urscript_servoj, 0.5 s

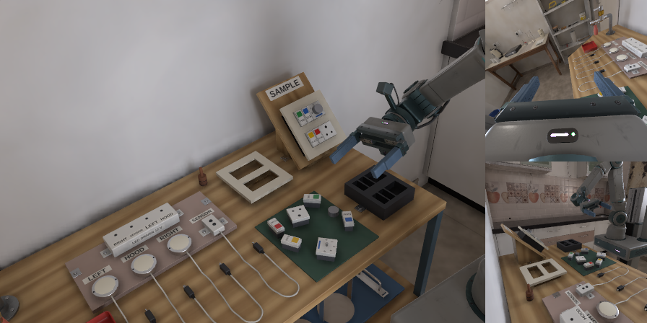R joints 26 7 18 132 66 88 56, 364 155 267, -14 96 -26, 96 7 -27, 110. Torso joints 462. Base. Camera -208 698 886, 71 -35 -61, -51 -86 -9
servoj([0.4616, 0.1233, 0.3068, 2.3091, 1.1498, 1.5378, 0.9756])
rq_move(0)
set_torso([0.462])
set_base([0.000, 0.000, 0.0000])

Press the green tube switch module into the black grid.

servoj([0.3041, 0.0915, 0.2822, 2.3472, 0.8067, 1.0648, 0.9779])
